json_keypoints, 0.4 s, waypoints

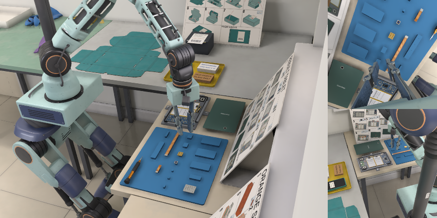R 514 12 837, 0 0 -100, -75 -67 0, 26. Base. Camera 889 -959 1642, -35 75 -57, 93 37 -8
{"arm": {"points": [513.7, 11.8, 956.5, 531.0, 27.4, 836.6, 496.7, -3.2, 836.5]}, "base": [0.0, 0.0, 0.000]}

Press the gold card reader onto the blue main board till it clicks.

{"arm": {"points": [522.1, -44.8, 953.8, 544.3, -38.0, 833.9, 500.1, -50.7, 833.8]}}
